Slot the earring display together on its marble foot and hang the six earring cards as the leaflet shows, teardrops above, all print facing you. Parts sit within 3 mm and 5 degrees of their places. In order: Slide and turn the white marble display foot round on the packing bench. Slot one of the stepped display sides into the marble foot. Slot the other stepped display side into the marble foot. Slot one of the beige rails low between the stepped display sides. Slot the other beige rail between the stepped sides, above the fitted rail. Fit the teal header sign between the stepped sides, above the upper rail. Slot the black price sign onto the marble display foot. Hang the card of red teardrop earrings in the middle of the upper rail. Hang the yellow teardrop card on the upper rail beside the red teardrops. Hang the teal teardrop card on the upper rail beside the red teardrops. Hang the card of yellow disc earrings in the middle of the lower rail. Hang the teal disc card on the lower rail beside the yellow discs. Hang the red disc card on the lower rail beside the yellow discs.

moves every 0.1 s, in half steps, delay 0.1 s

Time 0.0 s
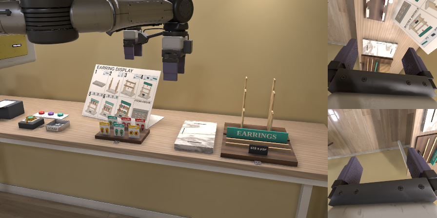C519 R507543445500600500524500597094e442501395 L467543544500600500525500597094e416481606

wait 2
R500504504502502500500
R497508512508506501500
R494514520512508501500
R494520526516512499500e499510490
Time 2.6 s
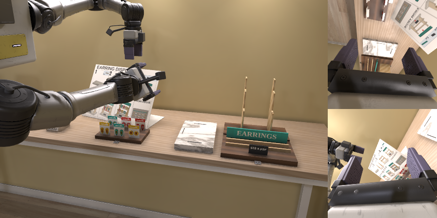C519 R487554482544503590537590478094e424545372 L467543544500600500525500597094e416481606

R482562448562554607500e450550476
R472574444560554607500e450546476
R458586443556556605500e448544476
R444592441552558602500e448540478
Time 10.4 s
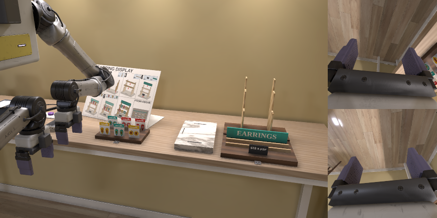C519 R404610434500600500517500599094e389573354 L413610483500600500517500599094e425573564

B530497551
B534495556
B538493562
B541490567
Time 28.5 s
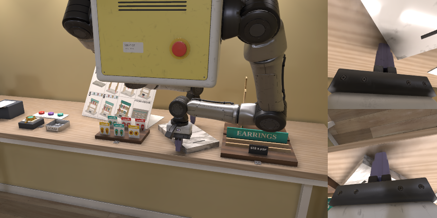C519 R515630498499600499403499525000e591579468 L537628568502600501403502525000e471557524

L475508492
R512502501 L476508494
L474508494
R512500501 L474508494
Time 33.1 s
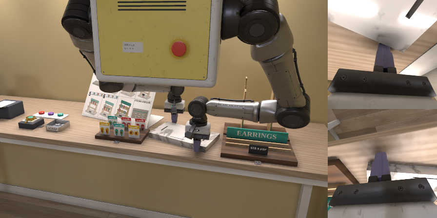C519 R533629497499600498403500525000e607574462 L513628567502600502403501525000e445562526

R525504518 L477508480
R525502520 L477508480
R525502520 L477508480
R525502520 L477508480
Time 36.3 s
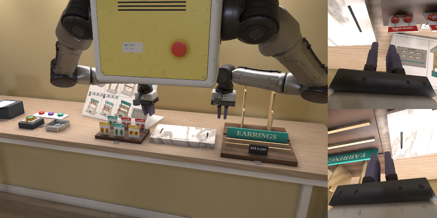C519 R562599517501600507403500525018e626553465 L482609548516598511417507555024e400555518

R564430557508500497500 L445478462513534485540
R564430555508500497500 L445478460513534485540e421450460
R566432557508500499500 L445480458513534485540
R564434557508500499500 L445480460513534487538
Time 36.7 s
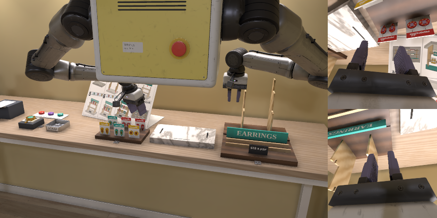C519 R574586527503599512403500525024e632543466 L472605541529595516432509573056e382546509

R562444557506500498500 L443478457513534487500
R560456557504500498500 L441476455515534485500
R545482544 L434476451515532485500
R526508528 L430474448513532485500
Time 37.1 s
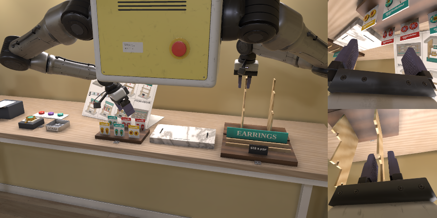C519 R589573541504599516403500525024e635536467 L458599531544588517456505589094e367533499

R511516513 L424472444511530487500
L418470441511528487500
R502502500 L428472446509518491500
L441480457
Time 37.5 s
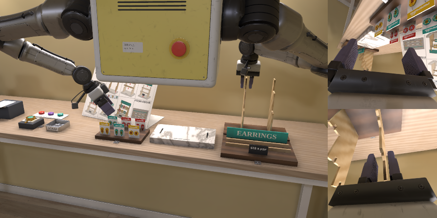C519 R591575543504599516403500525024e635536468 L442593519555582514475500597094e355514485

L468488475500502500500
R500500500
L500500500
hold
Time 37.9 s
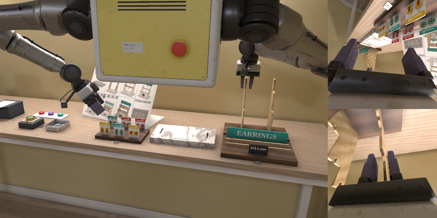C519 R591575543504599516403500525024e635536468 L436591515556582514477500597094e352504478

hold
hold
R498522500
R498542498
R498546498
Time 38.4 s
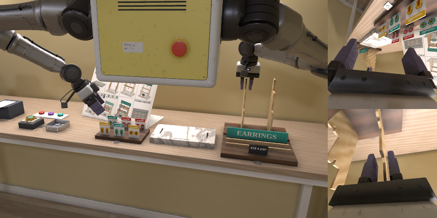C519 R591577543504599517403500525024e634536468 L436591515556582514477500597094e352504478

R500530500
R500514500
R500504500
hold
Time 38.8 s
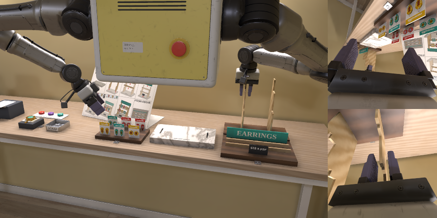C519 R591584543504599516403500525024e634539467 L436591514556582514477500597094e352504478

R500500500500500500476
hold
hold
hold
hold
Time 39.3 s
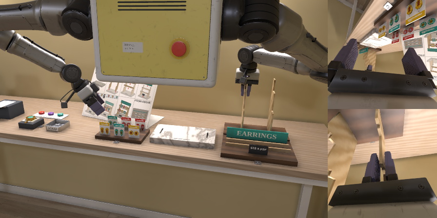C519 R591584543504599516403500525009e634539467 L436591514556582514477500597094e352504478

hold
R500496500
R500480500
R498464502
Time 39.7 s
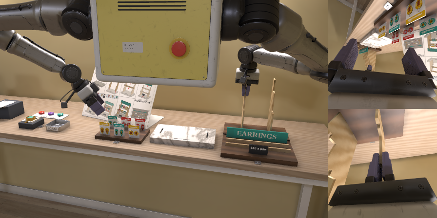C519 R591583543504599516403500525006e634539467 L436591514556582514477500597094e352504478

R484454501
R462456499e494486524
R432466497e481496537
R410476495e468508548
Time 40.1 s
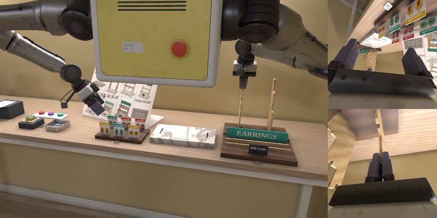C519 R585574543504599516403500525006e633537470 L436591514556582514477500597094e352504478

R396484494e456516555
R394490494500498500500
R394494494
R394496494
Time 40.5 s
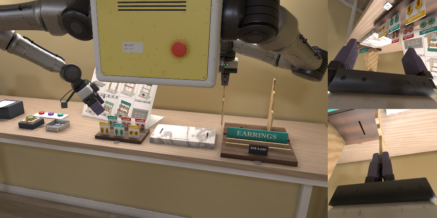C519 R567571542504599516403500525006e625539480 L436591515556582514477500597094e352504478

R392496494e435514557
R394496494500498500500e439492561
R394496494e437484561
R396498494e433476561
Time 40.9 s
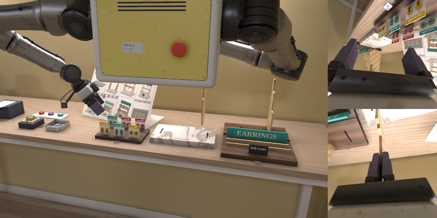C519 R541571540504599516403500524006e612541493 L436591514556582514477500597094e352504478

R394500494500498500500e425484556
R394500494e418492550
R392500492e414482549
R396502494e417484542
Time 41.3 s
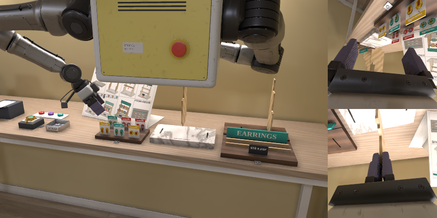C519 R519571539505599516403501523006e596538505 L436591514556582514477500597094e352504478

R402512494e415498532
R410522493500498502500e420510520
R438528495
R468530500
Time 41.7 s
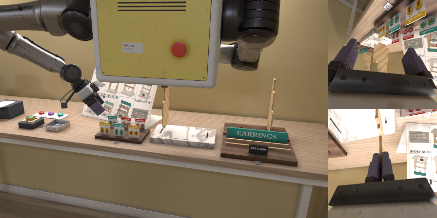C519 R501573538504599516403500522006e578537512 L436591514556582513477500597094e352504478

R490520499
R496508498
hold
hold
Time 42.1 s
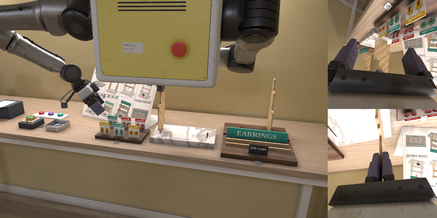C519 R497577537504599516402500522006e574539512 L436591514556582514477500597094e352504478

R500504500
R500508500
R500510500
R500510500
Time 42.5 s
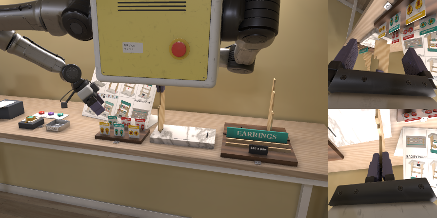C519 R497579537504599516402500522006e574540512 L436591514556582514477500597094e352504478

R500512500
R500512500
R500510500
hold
